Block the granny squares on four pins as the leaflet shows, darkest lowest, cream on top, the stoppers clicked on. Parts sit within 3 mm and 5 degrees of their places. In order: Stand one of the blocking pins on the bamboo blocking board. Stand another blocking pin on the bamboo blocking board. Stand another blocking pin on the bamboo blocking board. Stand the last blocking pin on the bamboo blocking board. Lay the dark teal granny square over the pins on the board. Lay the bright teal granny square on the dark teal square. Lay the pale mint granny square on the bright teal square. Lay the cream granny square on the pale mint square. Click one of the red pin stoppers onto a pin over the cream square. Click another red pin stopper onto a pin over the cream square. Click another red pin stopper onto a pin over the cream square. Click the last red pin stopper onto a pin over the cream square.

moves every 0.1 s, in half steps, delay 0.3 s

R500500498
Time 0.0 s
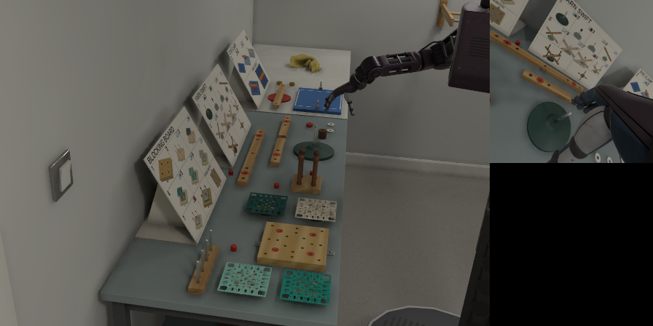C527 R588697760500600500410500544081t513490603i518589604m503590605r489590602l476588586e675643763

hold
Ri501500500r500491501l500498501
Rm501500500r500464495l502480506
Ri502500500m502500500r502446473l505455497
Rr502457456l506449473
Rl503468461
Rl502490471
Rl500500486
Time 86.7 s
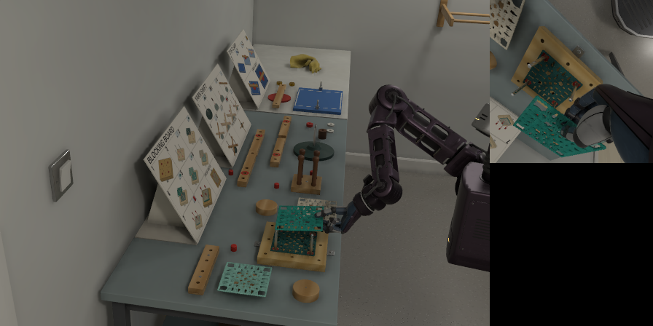C527 R554712598402507517507600495001t512533604i519547605m505547605r492535548l482535544e601644638

R500532510502502504500
R500516500
Rt500510497m500496499r500501499l500501499
hold
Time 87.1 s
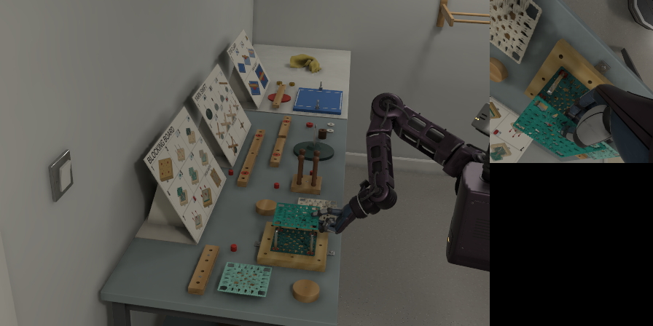C527 R554721610402500518499600495001t512533604i519547605m505547605r492535548l482535544e604654650

hold
hold
hold
hold
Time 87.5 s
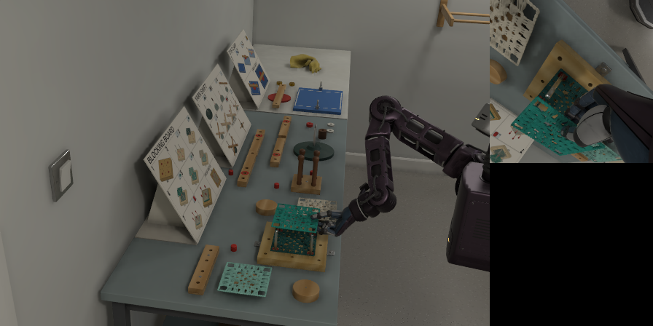C527 R553722610402499518498600495001t512533604i519546605m505548605r492536547l482535543e603657650

R500498496
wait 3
R500504498496496502500
R502510498492494502500
R504516498494494502500
R502518498496496500500
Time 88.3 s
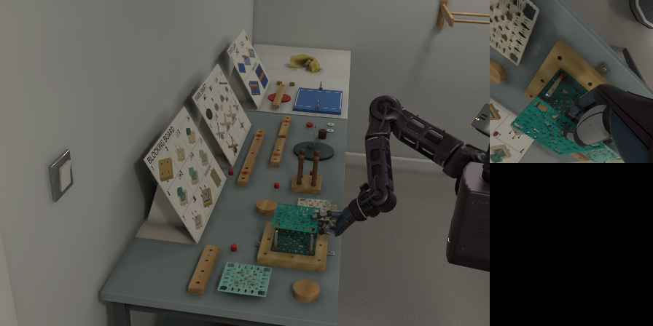C527 R553722609402499518498600495001t512534604i519546605m505548605r492536547l482536543e603656650

R500520498
R500522498
R500520498500500492500
R500518498499500484500
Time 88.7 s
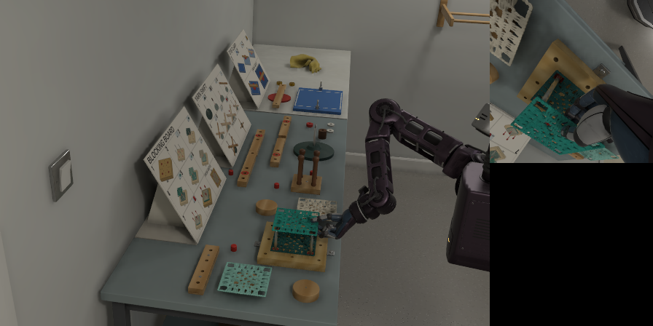C527 R553725609401499515498600490001t512534604i519546605m505548605r492536547l482536543e604660653

R500518498497500478500e506494506
R498520498495500476500e508502510
R498518500495500478500e508506510
R498512498497500484500e506506508
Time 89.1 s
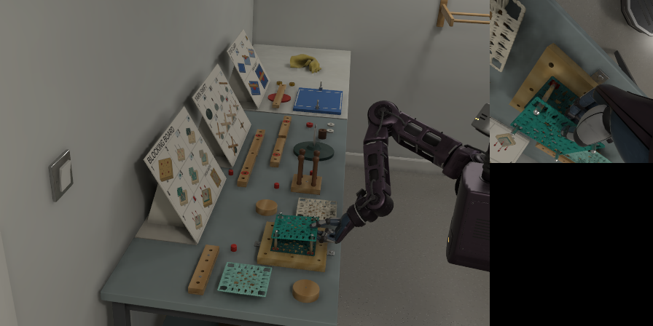C527 R553729609401505515503599490001t512534604i519546605m505548605r492536547l482536543e603661652

hold
Rt502510496m500495497
R500500498
hold
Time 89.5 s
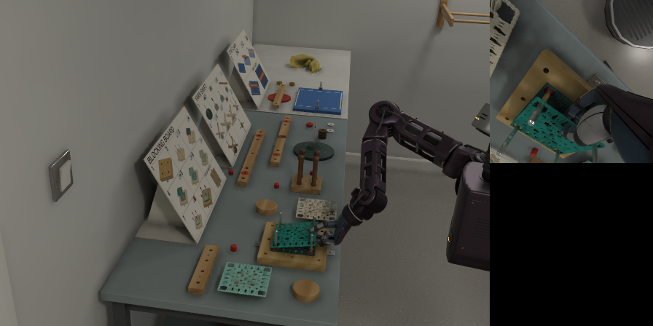C527 R553733610403520514518597487001t512534604i519546605m505548605r492536547l482536543e605662654

hold
hold
hold
R502500498
hold
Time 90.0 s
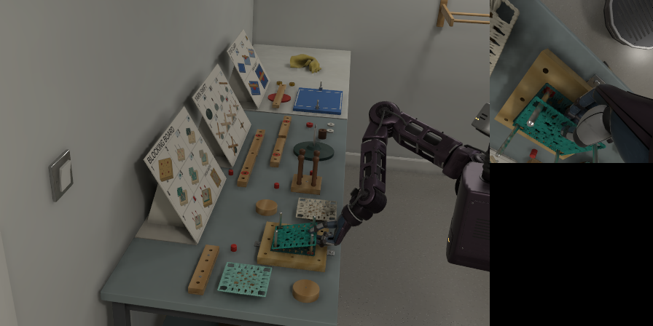C527 R553734610403520514519597487001t512533604i519546605m505548605r492536547l482536543e605662654

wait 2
R500500498502500492500t501507498i499496499m500497499
R498498500505498486500t500502499i500498499m500499499e502490498
R496496500507498478500t500499500i500501500m500501500e502488498
R498496500507498470500t500497500i500503500m500503500e500486494
R498498500506498464500t500495500i500505500m500505500e498484492
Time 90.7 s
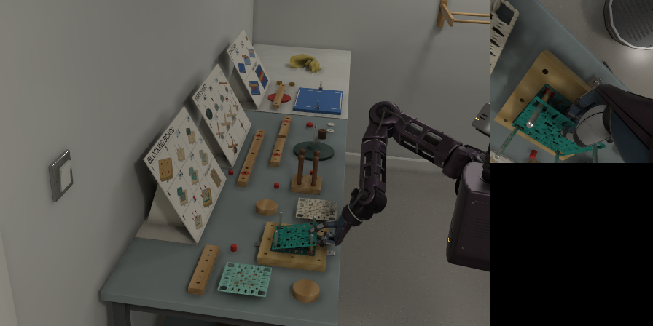C527 R553734610404522514520597487001t512533604i519547605m505548605r492536547l482536543e604662654

R498500500502498462500t500493500i500506500m500505500r500500503l500498502
R498500498498500462500t501495500i500504500m500503500r500499503l501497503
R500500498496500462500m500502501r500498506l500499503
R502500496494500466500r500500504l500500502
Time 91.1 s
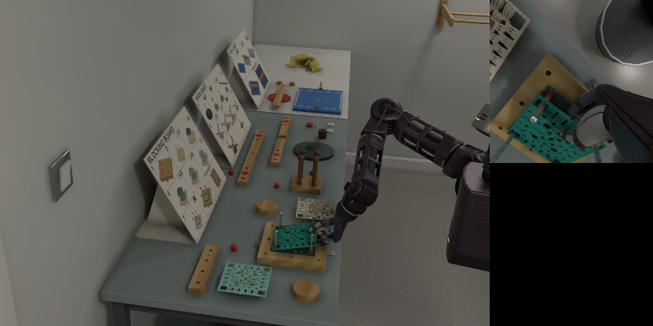C527 R553734610409540514539592492007t512530604i519549605m505551605r492536547l482536543e605659653

R504500496495500474500r500500503l500500502
R510502494497500480500r500500502
R516506495497500484500r500499502
R520506495499500486500l500500501
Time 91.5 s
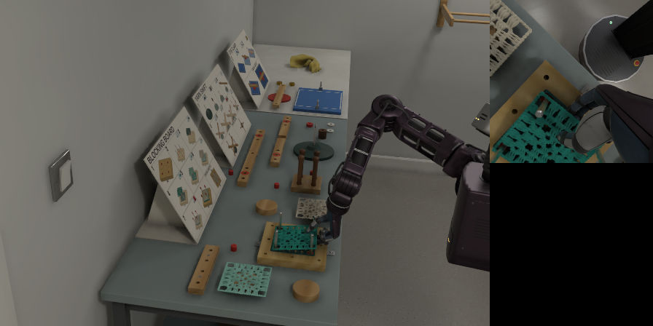C527 R553735610421560513559580491015t513526604i520553605m505554605r492534552l482533546e604656651

R520506495499500488500r500500501l500500501
R512504497l500500501
R504502498500500496500l501500502
R496502498
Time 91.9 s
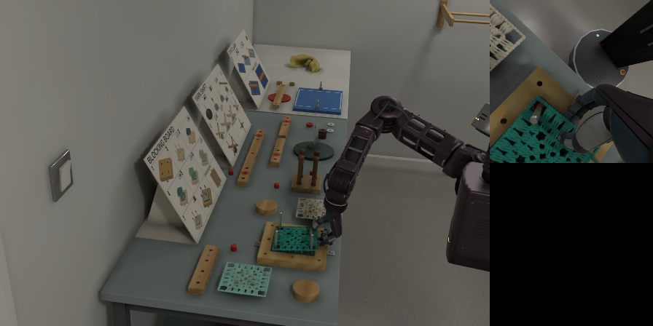C527 R556736610431572511571570489016t513525604i520553605m505554605r492534555l482533547e603657651

R492500498
hold
hold
hold
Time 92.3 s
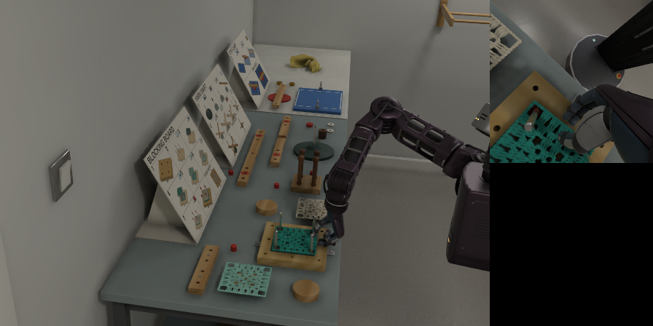C527 R558737609434574511573567489016t513525604i520553605m505554605r492534555l482533549e603657651

R512490495500500506500t500498500i500502500m500502500
R523480485502500510500m500503500
R524474465501500512500m500502500
R517476441502500510500
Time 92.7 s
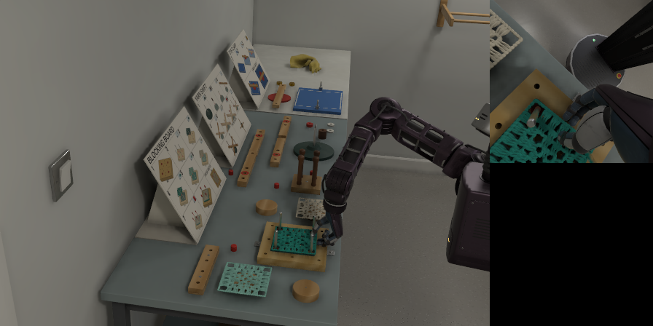C527 R557737609434574511573567489015t513525604i520553605m505553605r492534555l482533550e603658650

R504480414502500506500e465478436
R491486397e454484418
R477488391502500502500
R467490392500500504500
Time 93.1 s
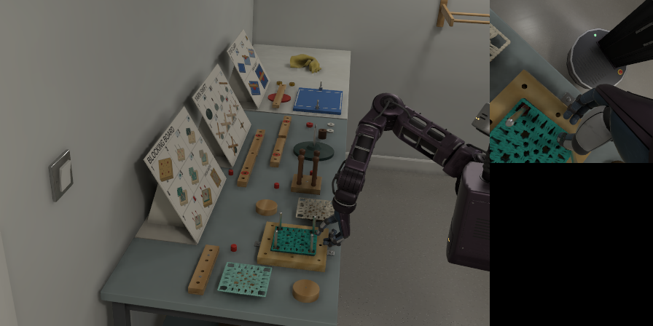C527 R560733605429570511569572489019t513524604i520555605m505556605r492534555l483533550e603654648

R449494403500500506500
R430498415
R413500432500500504500e467562442
R402502447500500504500e468586452
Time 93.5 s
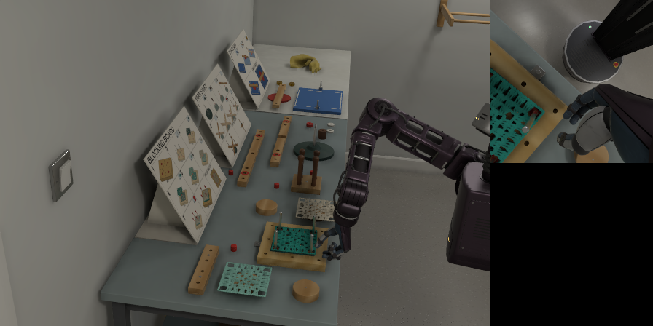C527 R556730582427568512567574490020t513523604i520555605m505556605r492534555l483533550e593652630

R400506465500500504500e474592455
R407506478e482572449
R427506486500498504500e490546455
R452502492502498506500
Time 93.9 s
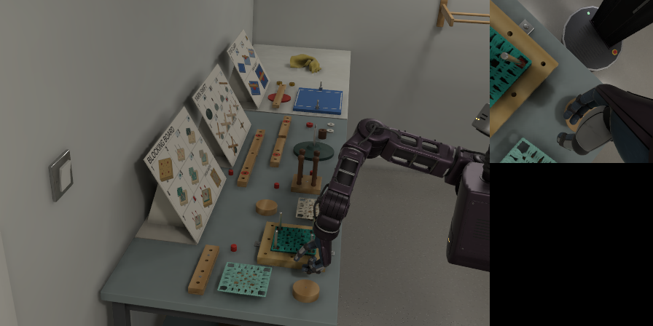C527 R539730567426566512565575489020t513523604i520555605m505556605r492534555l482533550e586664616

R474500497
hold
hold
hold
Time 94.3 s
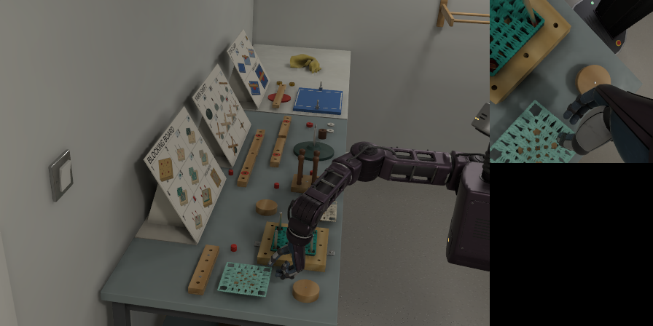C527 R524731563425565512564576490020t513523604i520555605m505556605r492534555l483533550e584674607

hold
hold
hold
hold
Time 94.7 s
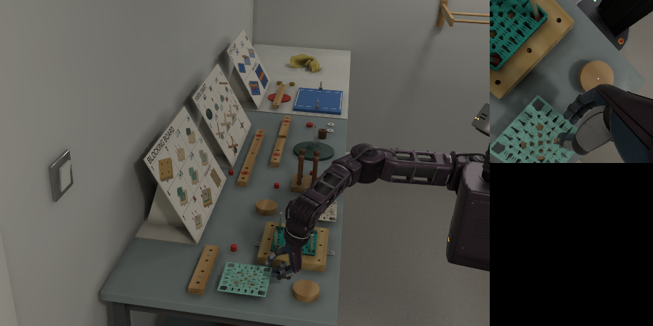C527 R523731563424564512563577490020t513523604i520555605m505556605r492534555l483533550e583675606

R500514500
R498528500
R498534500
R500532500e498534502
R500528500e500534500
R496526500
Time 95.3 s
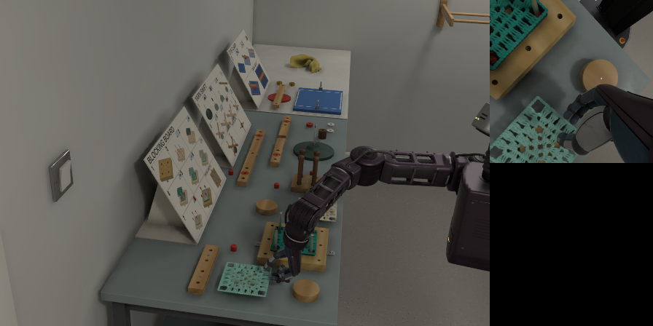C527 R522735564424564512563577490020t513523604i520555605m505556605r492534555l483533550e583676606

R488518499
R482512501
R476502505
R476498503500500502500
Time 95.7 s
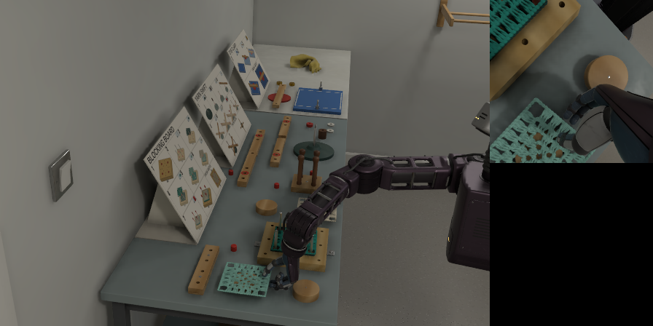C527 R521741564424564512563577490020t513523604i520555605m505556605r492534555l483533550e583682605

R486494501502500510500
R496492500503500518500
R504488500505500528500e498500534
R506484500504500534500e500506540
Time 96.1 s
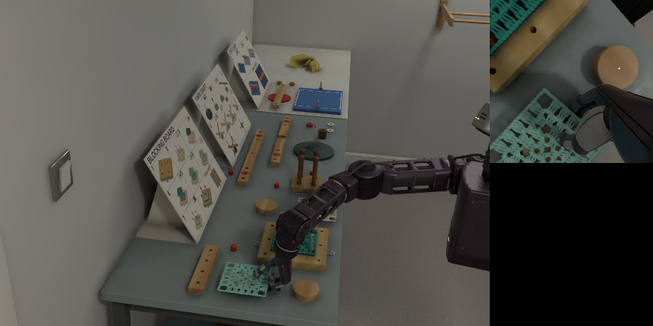C527 R516741565424563512563577490020t513523604i520555605m505556605r492534555l483533550e583684601

R508484498504500534500e500512534
R506484498504500532500e501516524
R506488496505500526500e503518518
R504492498503500518500e502514510
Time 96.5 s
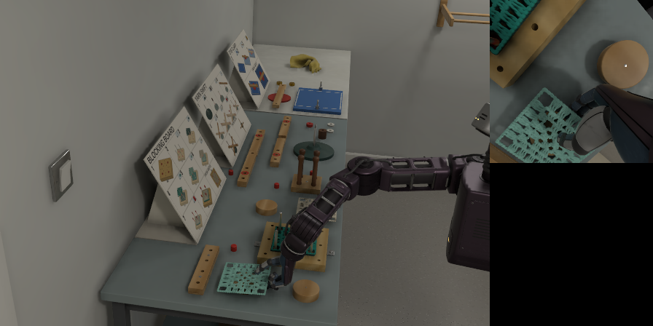C527 R516738565413546514546589493020t513523604i520556605m505556605r492534555l483533550e583684607

R502496498502500510500
hold
hold
R502498500t500504500i500495500m500495500
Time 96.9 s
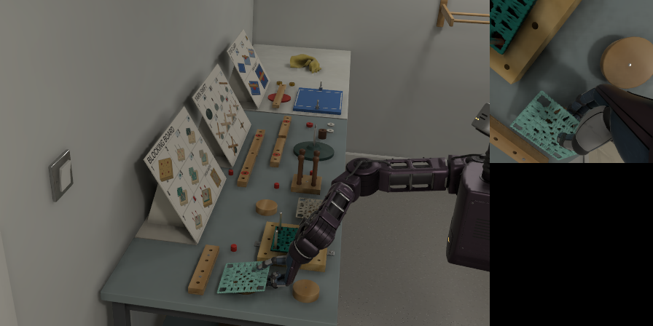C527 R517736564406531515531595495020t513523604i520555605m505556605r492534555l483533550e584687611

R502496500
Ri500495500m500495500
R502496498t500503501i500495500m500494500
Rt500503501i500495500m500495500
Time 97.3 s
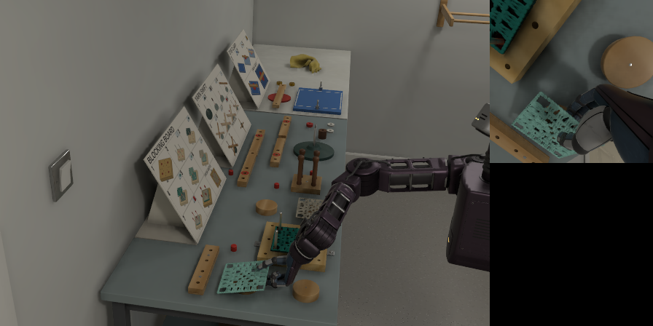C527 R517736564406531515530595495016t513525604i520553605m505554605r492534555l483533550e584688611

Rt500504500i500495500m500494500
Rt500506500i500494500m500494500
R500498500t500506500
Rt500505498i500498498m500498498
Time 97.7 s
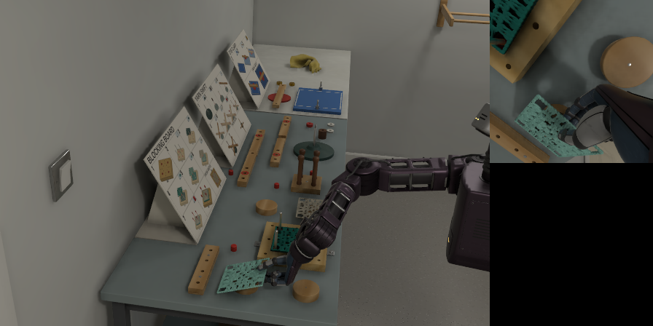C527 R517735564406531515530595495006t513529605i520547606m505547606r492534555l482533550e584687611

R502490500t501510496i499497498m499497497r500500499l500500499
R502474500t501514494i498495497m499495496r500500497l500500498
R502452502500500502500t501513495
R502432504502500506500i499493498m500493497l500500498
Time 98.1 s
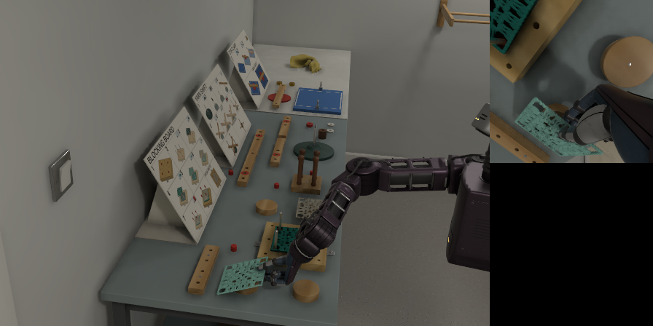C527 R517735564406531515530595495002t513530605i520545606m506545606r492534555l482533550e584687611

R505422522502500510500r500500498l500500498
R508422546503500512500i499493497r500500498
R513432571503500514500e517436569
R522452585503500514500r499500498l500501498e528420579
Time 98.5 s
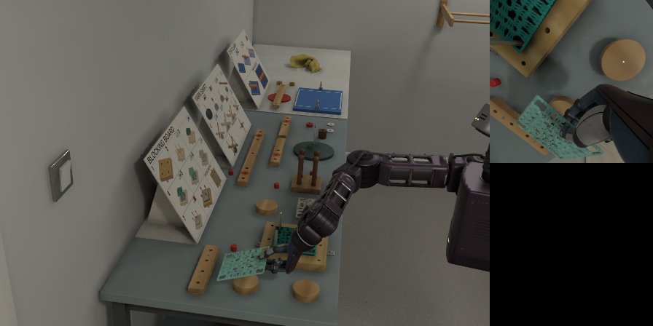C527 R517724565405528515528596496001t513532604i520545606m506545605r492534552l482533547e584682613

R536468594501500514500e538420584
R550484594501502512500e544440584
R560494587501502512500t502513496i498495498r500501498l500501498e548452578
R568502581503500512500e550470576
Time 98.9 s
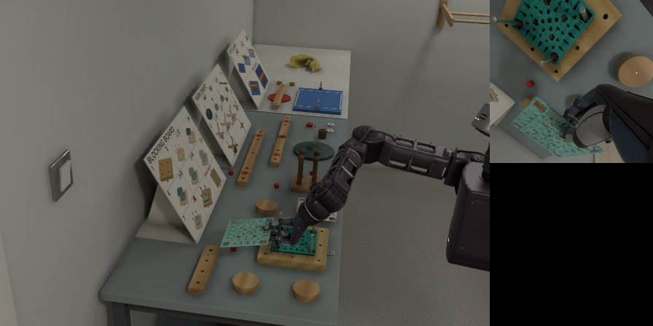C527 R520712580403518515518598498001t513531604i520544605m506545605r492534550l482534545e587670626

R575512572503500512500e549478568
R583522564503500512500e543488556
R584534548503502512500i499494498r500501499e532508548
R580542534502502510500
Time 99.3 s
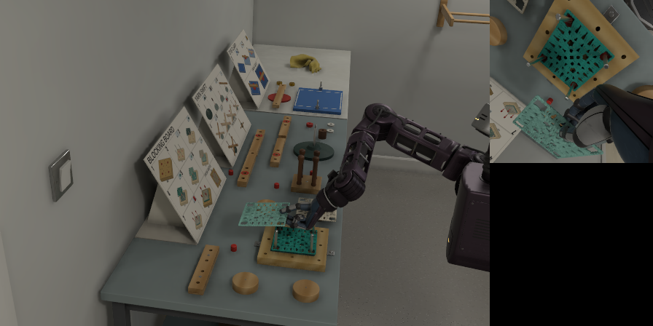C527 R533711598402509515509600499001t513531605i520545605m506545605r492535548l482535543e597660643

R565540521502500508500
R545532512502500506500
R524520503502500506500
R510510500
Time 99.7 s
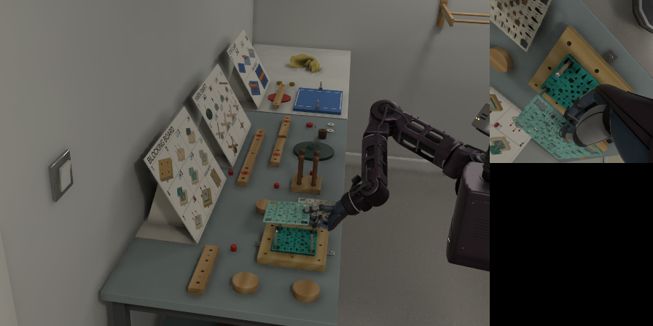C527 R549717608401501516501600500001t513532605i520545605m506545605r492536547l482535543e604661653

R502502498
hold
R500500498
hold
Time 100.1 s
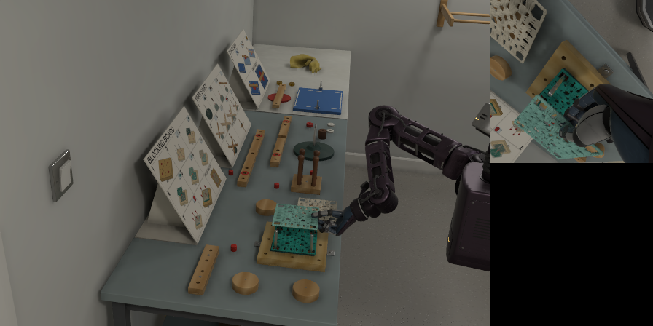C527 R554721609401498516498600501001t513532605i520545605m506545605r492536547l482535543e605666656

hold
R502506496504502496500e491490488
R504514496508502494500e483482477
R502518496e485488481
R502518498504502498500e489502487
R502520498e490508494
R500522498500500498500e492510494
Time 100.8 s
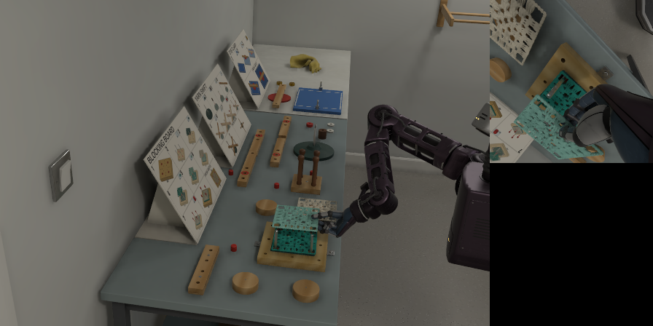C527 R554723609401499516500600503001t513532605i520545605m506545605r492536547l482535543e603664654

R500520498500500496500
R500520498498500492500
R500522498497500486500
R500522498497500482500
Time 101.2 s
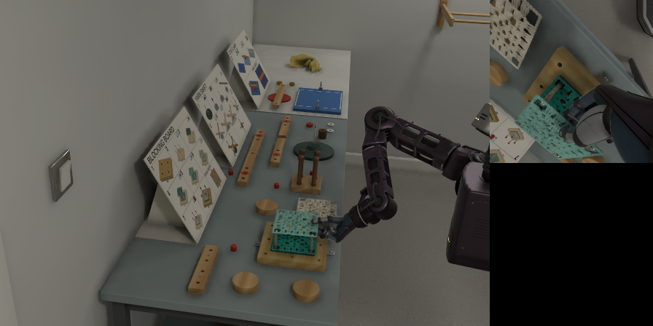C527 R554727609401500517501600505001t513532605i520545605m506545605r492536547l482535543e601666651

R500518498497500482500
R498512496499500486500
R498506498498500492500
hold
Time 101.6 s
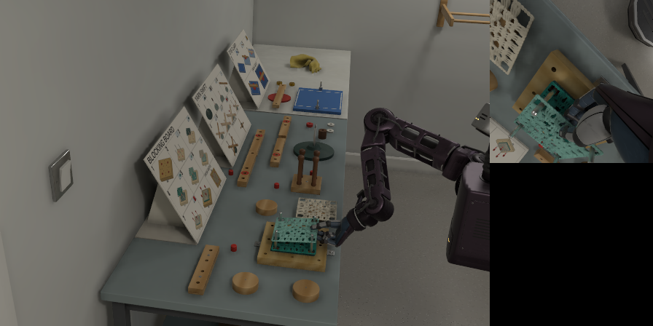C527 R554732610402509517510599503001t513532605i520545605m506545605r492536547l482535543e601666651

hold
hold
R500500498498500494500t500507498i499497499m499498499
R498498498497500488500t500501500i500501500m500501500
